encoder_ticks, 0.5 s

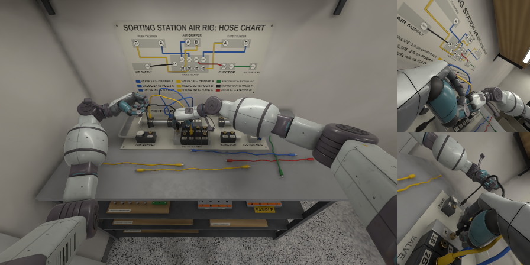R joints 73 29 -82 83 106 -29 -63, 743 108 94, 32 35 -88, 0 93 37, 0, tips 19 49 152, 35 72 156, 8 62 151. L joints 39 20 7 74 101 -87 0, 712 238 225, -33 -92 -20, -90 37 -21, 0, tips 24 -47 134, 28 -65 136, 9 -56 79. Torso joints 563. Base. Head 0 45. Camera 116 0 666, 71 0 -71, 0 -100 0
2884,2376,1117,2991,3257,1720,1328,0,19,49,152,35,72,156,8,62,151,2490,2279,2132,2886,3197,1054,2052,0,24,-47,134,28,-65,136,9,-56,79,563,0,0,2048,2047,2560

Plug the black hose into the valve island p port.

2874,2371,1125,2980,3263,1718,1312,0,24,70,144,31,56,150,8,58,150,2492,2279,2132,2883,3197,1053,2051,0,28,-71,119,33,-43,120,9,-56,79,563,0,0,2048,2048,2559
